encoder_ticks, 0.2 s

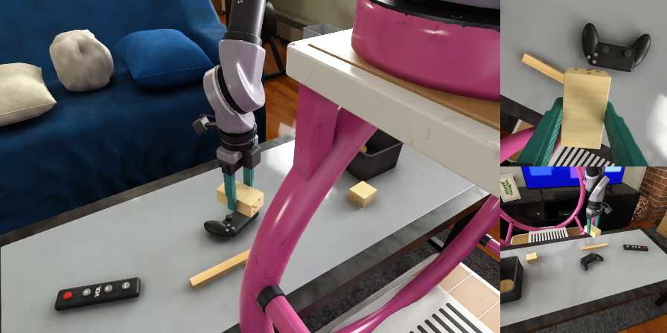R joints 108 85 20 123 49 -39 -64, 258 -415 179, 0 0 -100, -91 -42 0, 46. Camera 495 37 662, -39 -68 -62, -86 51 -1
3273,3012,2278,3446,2604,1603,1318,46

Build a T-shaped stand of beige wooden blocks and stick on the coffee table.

3171,2980,2259,3377,2667,1706,1214,36
